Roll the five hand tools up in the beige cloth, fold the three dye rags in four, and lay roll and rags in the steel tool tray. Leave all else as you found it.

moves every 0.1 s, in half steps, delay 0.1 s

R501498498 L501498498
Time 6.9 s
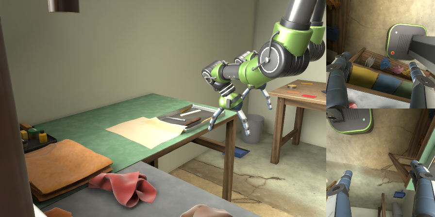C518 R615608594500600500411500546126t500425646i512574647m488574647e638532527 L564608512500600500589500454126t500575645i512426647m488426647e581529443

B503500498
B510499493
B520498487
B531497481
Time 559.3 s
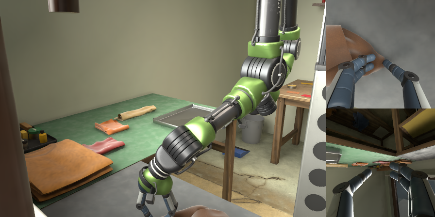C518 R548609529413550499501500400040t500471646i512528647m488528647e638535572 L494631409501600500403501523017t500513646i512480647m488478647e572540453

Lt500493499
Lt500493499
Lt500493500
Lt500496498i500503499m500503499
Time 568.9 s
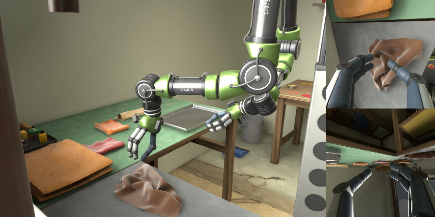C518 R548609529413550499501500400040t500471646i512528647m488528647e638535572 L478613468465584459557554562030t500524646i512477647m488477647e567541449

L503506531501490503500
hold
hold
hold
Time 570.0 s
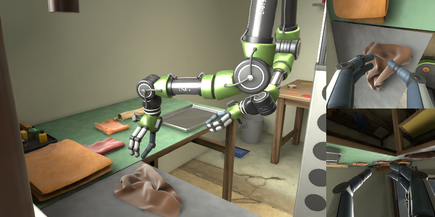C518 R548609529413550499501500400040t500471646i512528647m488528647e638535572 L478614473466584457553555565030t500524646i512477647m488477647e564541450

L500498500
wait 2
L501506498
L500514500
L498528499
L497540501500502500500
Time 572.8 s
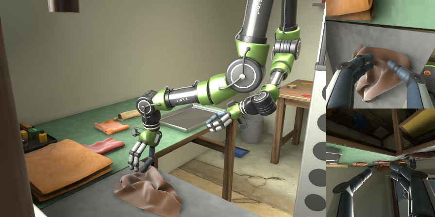C518 R548609529413550499502500400040t500471646i512528647m488528647e638535572 L477629474465584458553555564029t500523645i512477647m488477647e559540452

L501498498
hold
Lt500503501
hold
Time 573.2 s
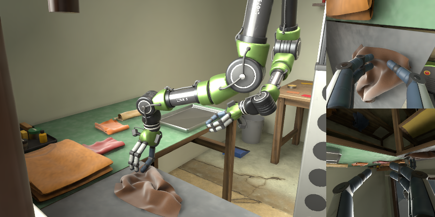C518 R548609529413550499502500400040t500471646i512528647m488528647e638535572 L477629474465584458553555564029t500523645i512477647m488477647e559540452

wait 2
Lt500503500
hold
L502500501
L505500503
L509500508t500503501
L513500513
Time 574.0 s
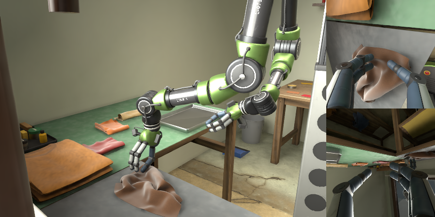C518 R548609529413550499502500400040t500471646i512528647m488528647e638535572 L477629474465584458553555564030t500524645i512477647m488477647e559540452

L518500517
L519500518
L521500519
L519500518t500504501
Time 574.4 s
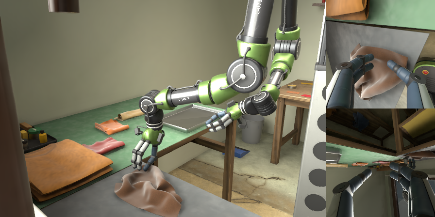C518 R548609529413550499502500400040t500471646i512528647m488528647e638535572 L479629477465584457553555564029t500523645i512477647m488477647e560540452

L519502518
L519502518
L519502518
L518500517
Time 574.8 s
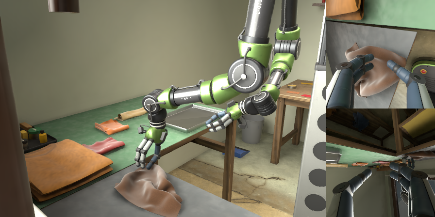C518 R548609529413550499502500400040t500471646i512528647m488528647e638535572 L482629480465584457553555564029t500523645i512477647m488477647e561540452

L514500515
Lt500506502
hold
L503500502
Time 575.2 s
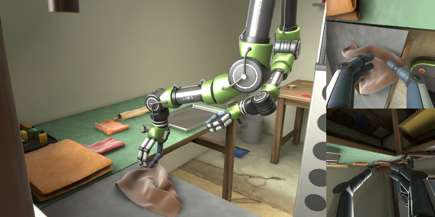C518 R548609529413550499502500400040t500471646i512528647m488528647e638535572 L484629482465584457553555564029t500523645i512477647m488477647e562540452

Lt500506501
Lt500507501
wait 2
L502498501t500516500i500492500m500492500
L502494501t500525500i500486500m500486500
L502484501t500526499
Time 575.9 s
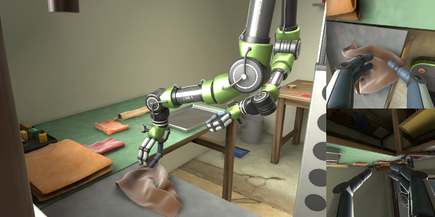C518 R548609529413550499502500400040t500471646i512528647m488528647e638535572 L484628482465584457553555564035t500526645i512473647m488473647e562540452

L506474502501498498500t500525499
L512470508500498500500t500521499
L516470516498498503500t500514499
L523476526493500507500t500493501
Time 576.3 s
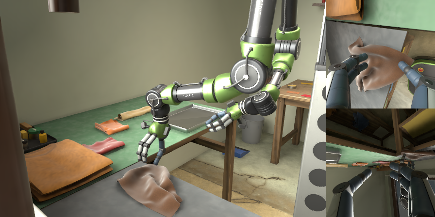C518 R548609529413550499501500400040t500471646i512528647m488528647e638535571 L485624483466584457553555565071t500551644i512463647m488464647e563541451

L529486532489500509500t500487502
L534494535488500511500t500487501
L534500535488500511500
L530512530489500509500t500496500
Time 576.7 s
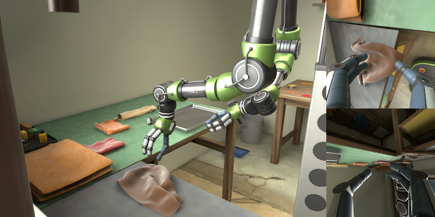C518 R548609529413550499501500400040t500471646i512528647m488528647e638535572 L490622488461579453550561562060t500541646i512463647m488463647e565541450

L523526523490500508500
L516538516490500508500t500499500
L512544511490500508500
L509538508493500507500
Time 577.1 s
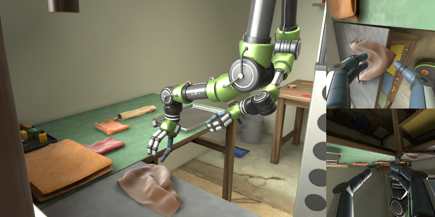C518 R548609529413550499501500400040t500471646i512528647m488528647e638535572 L493626492458574447547567557058t500538646i512463647m488463647e563541452

L505528506
L503518502
hold
L501502498500500500500
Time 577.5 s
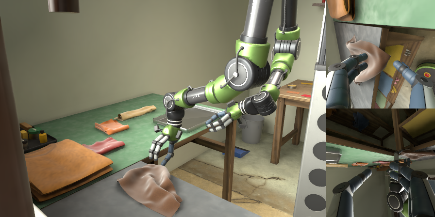C518 R548609529413550499501500400040t500471646i512528647m488528647e638535572 L494631493456571445545570555058t500538645i512463647m488463647e561540455

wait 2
L501500498499500502500t500501500m500499500
L501504498498500503500t500505500i500495500m500495500
L501510496494498505500
L500520490486496510500
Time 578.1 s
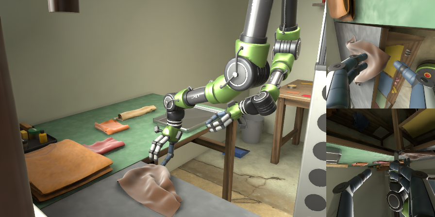C518 R548609529413550499502500400040t500471646i512528647m488528647e638535572 L494631493455571445544571555060t500539645i512462647m488462647e561540456

L497528486481496514500
L491528477485496511500
L483522471m500499500
L476512464
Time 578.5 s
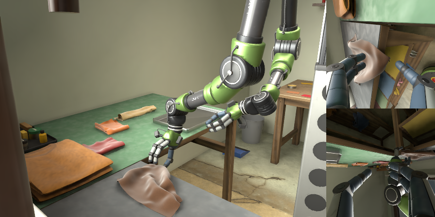C518 R548609529413550499501500400040t500471646i512528647m488528647e638535572 L493635491453563438539578549067t500543645i512459647m488459647e558540460

L474502463
L479486471503500499500
L486470481505500496500
L492460490508500496500
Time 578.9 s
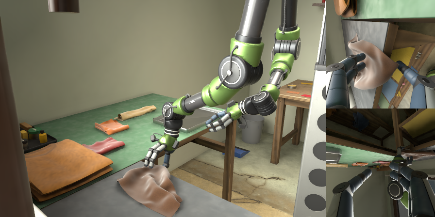C518 R548609529413550499502500400040t500471646i512528647m488528647e638535572 L489636486452562438538579549067t500543645i512458647m488458647e557540459

L497458493506500495500
L499464494505500496500
L501474496504500498500
L501484498
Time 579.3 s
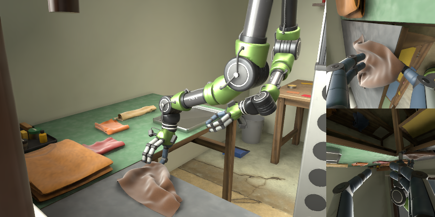C518 R548609529413550499502500400040t500471646i512528647m488528647e638535572 L488630484454566440540575552067t500543645i512458647m488458647e561540455

hold
hold
hold
hold
L503500499501500498500t500495500i500505500m500505500
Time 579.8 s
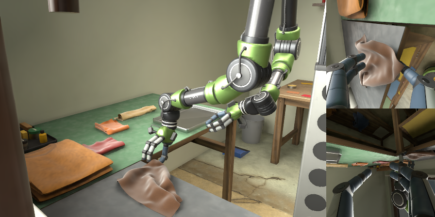C518 R548609529413550499502500400040t500471646i512528647m488528647e638535572 L488628484455567441540575553067t500543645i512458647m488458647e562540453

L503502502
L503504502t500495500i500505500m500505500
L503504502t500495500i500505500m500505500
L506504502501500498500t500495500i500505500m500505500
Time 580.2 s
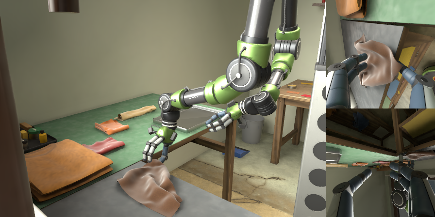C518 R548609529413550499502500400040t500471646i512528647m488528647e638535572 L488629485455567441541574553058t500538645i512463647m488463647e562540454

L506504502t500495500i500505500m500505500
L506504502503500499500t500495500i500505500m500505500
L506504502503500499500t500495500i500505500m500505500
L506504502t500495500i500506500m500506500
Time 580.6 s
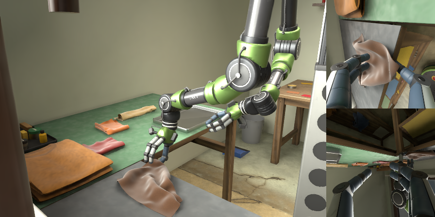C518 R548609529413550499502500400040t500471646i512528647m488528647e638535572 L489630485456568442541573554046t500532646i512469647m488469647e561540454

L505504503501500498500t500495500i500506500m500506500
L505504503501500498500t500495500i500506500m500506500
L505504503t500495500i500506500m500506500
L506504502503500499500t500495500i500506500m500506500
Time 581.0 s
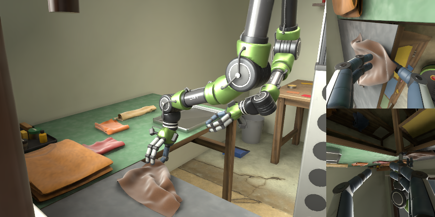C518 R548609529413550499501500400040t500471646i512528647m488528647e638535572 L490630486456569442542573554033t500526646i512476647m488475647e561540454

L506504502t500495500i500506500m500506500
L506504502503500499500t500495500i500506500m500506500
L505504503501500498500t500495500i500506500m500506500
L505504503501500498500t500495500i500506500m500506500
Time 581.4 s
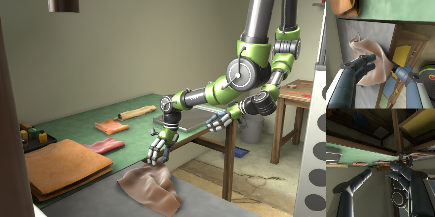C518 R548609529413550499502500400040t500471646i512528647m488528647e638535572 L491631486456570443542572555020t500520646i512483647m488482647e562540454

L505504503501500498500t500495500i500506500m500506500
Lt500495500i500506500m500506500
L504504501503500499500t500495500i500506500m500506500
Lt500495500i500506500m500506500
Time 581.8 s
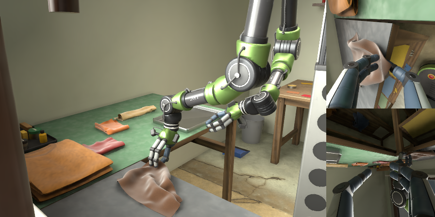C518 R548609529413550499502500400040t500471646i512528647m488528647e638535572 L491632487457570443543571556008t500514646i512489647m488489647e561540454

L503502499t500494500i500506500m500506500
Lt500500499i500506500m500506500
Lt500501499i500507499m500506499
Lt500493498i500506498m500505498
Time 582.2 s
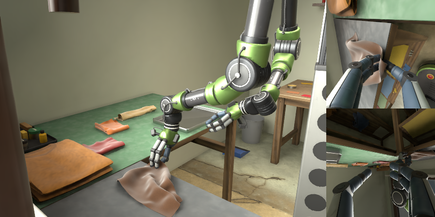C518 R548609529413550499501500400040t500471646i512528647m488528647e638535572 L491632487457571444543571556000t500512646i512494648m488495648e561540454

Lt500490497i500506496m500505497
Lt500489496i500506496
Lt500492497
Li500506497
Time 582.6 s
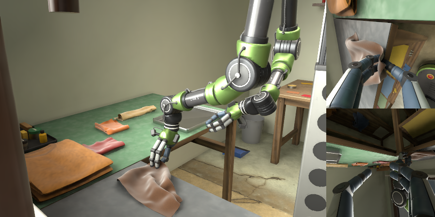C518 R548609529413550499502500400040t500471646i512528647m488528647e638535572 L491633487457571444543571556000t500511646i512494647m488496647e561540454

Lm500504498
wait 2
L499490497500502500500
L498478496500504500500
L496456492500506500500
L494438488500510500500i500504499
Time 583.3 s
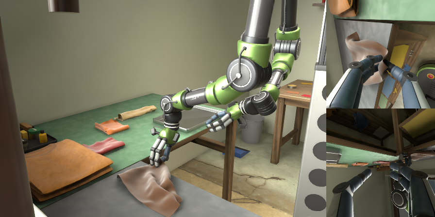C518 R548609529413550499501500400040t500471646i512528647m488528647e638535572 L491631487457571444544571556000t500510646i512497646m488497646e562540453

L490424486500514500500t500493497
L489418488500518500500t500492497i500505498m500505498
L485414487500522500500
L484412489498526499500t500491496i500506497m500506497
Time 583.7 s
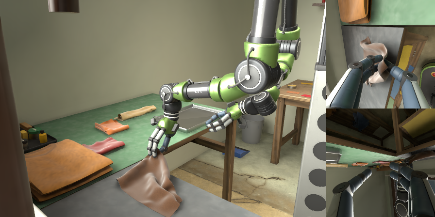C518 R548609529413550499502500400040t500471646i512528647m488528647e638535572 L489619485452571449548570552000t500509645i512497646m488496646e567541449

L481412489498528499500t500490496i500507497m500507497
L481414489500530500500
L479414488500530500500t500489495i500508496m500508496
L481414489500532500500t500488494i500509496m500509496
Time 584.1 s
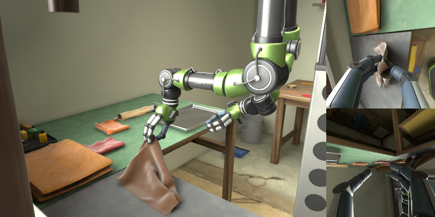C518 R548609529413550499502500400040t500471646i512528647m488528647e638535572 L486604484445572457557570544000t500509645i512497646m488496646e571540445

L481412489500532500500t500487494
L482414490500532500500i500510495m500510495
L486416495499536502500t500486493m500511495
L491418499499540502500t500485493i500511495
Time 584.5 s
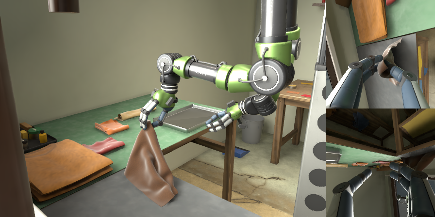C518 R548609529413550499502500400040t500471646i512528647m488528647e638535572 L482590483438572469564569533000t500509645i512497646m488496646e574540443

L496418502498544503500t500484492m500512494
L498420503499546504500i500512494
L498422506499544504500t500483491m500513493
L499426504499542504500t500482491i500513494m500514493
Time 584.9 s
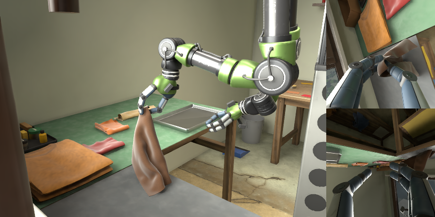C518 R548609529413550499502500400040t500471646i512528647m488528647e638535572 L481577484431571485569570516000t500508645i512497646m488497646e577540441

L499440504498534503500t500482490i500513493
L499458502498526503500
L499476502
L500488500i500513494
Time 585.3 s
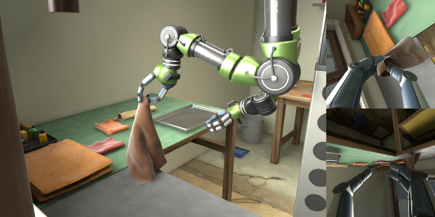C518 R548609529413550499502500400040t500471646i512528647m488528647e638535572 L481567485428570498570572502000t500508645i512498645m488497646e578540441

hold
hold
hold
hold
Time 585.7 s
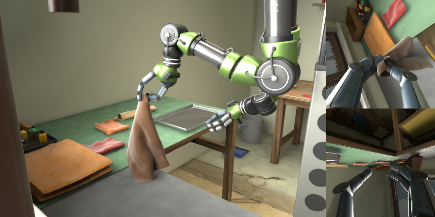C518 R548609529413550499502500400040t500471646i512528647m488528647e638535572 L481566485428570499570572501000t500508645i512498646m488497646e578540441

hold
hold
hold
hold
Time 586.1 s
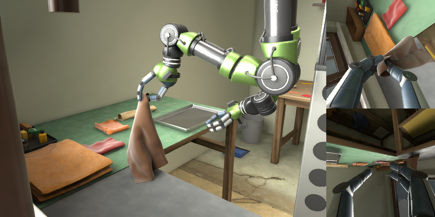C518 R548609529413550499502500400040t500471646i512528647m488528647e638535572 L481566485428569499569572501000t500508645i512498646m488497646e578540441

hold
hold
hold
hold
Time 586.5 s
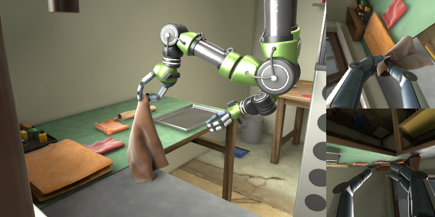C518 R548609529413550499502500400040t500471646i512528647m488528647e638535572 L481566485428569499569572501000t500508645i512498646m488497646e578540441

hold
hold
hold
hold
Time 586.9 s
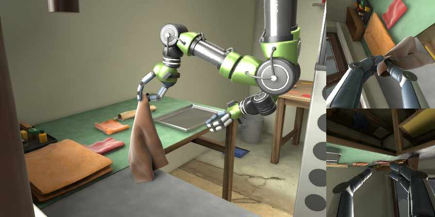C518 R548609529413550499502500400040t500471646i512528647m488528647e638535572 L481566485428569499569572501000t500508645i512498646m488497646e578540441

hold
hold
hold
hold
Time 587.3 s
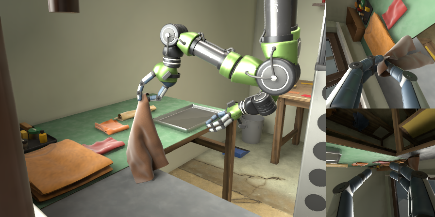C518 R548609529413550499502500400040t500471646i512528647m488528647e638535572 L481566485428569499569572501000t500508645i512498646m488497646e578540441

hold
hold
hold
hold
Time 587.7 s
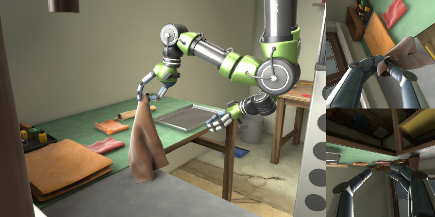C518 R548609529413550499502500400040t500471646i512528647m488528647e638535572 L481566485428569499569572501000t500508645i512498646m488497646e578540441

hold
hold
hold
hold
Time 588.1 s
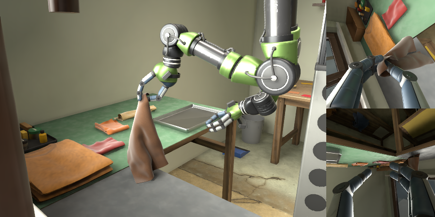C518 R548609529413550499502500400040t500471646i512528647m488528647e638535572 L481566485428569499569572501000t500508645i512498646m488497646e578540441

hold
hold
hold
hold
hold
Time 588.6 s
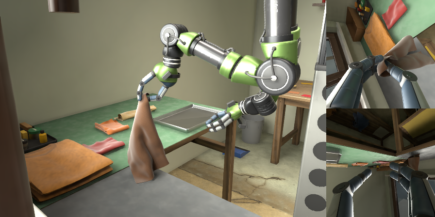C518 R548609529413550499502500400040t500471646i512528647m488528647e638535572 L481566485428569499569572501000t500508645i512498646m488497646e578540441

hold
hold
hold
hold
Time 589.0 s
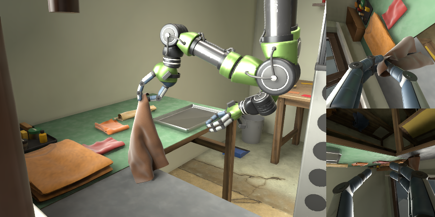C518 R548609529413550499502500400040t500471646i512528647m488528647e638535572 L481566485428569499569572501000t500508645i512498646m488497646e578540441

hold
hold
hold
hold
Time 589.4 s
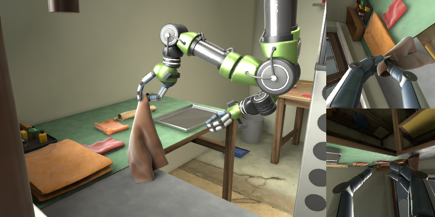C518 R548609529413550499502500400040t500471646i512528647m488528647e638535572 L481566485428569499569572501000t500508645i512498646m488497646e578540441

hold
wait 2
L505498503500502500500
L513498509500504500500
L522496520502510501500
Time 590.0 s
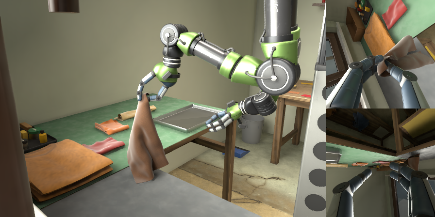C518 R548609529413550499502500400040t500471646i512528647m488528647e638535572 L481566485428569499569572501000t500508645i512498646m488497646e578540441

L533494530502514501500
L540492537501518503500
L544492542501518503500
L545494543501520503500
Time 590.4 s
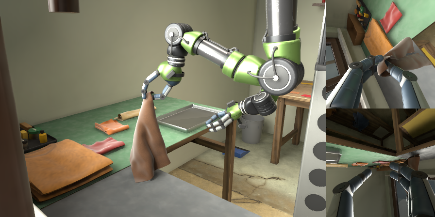C518 R548609529413550499502500400040t500471646i512528647m488528647e638535572 L485566489428569504569572496000t500508645i512498646m488497646e580539439

L545494543501520503500
L545492543501520503500
L545492543502520501500
L545494543502518501500
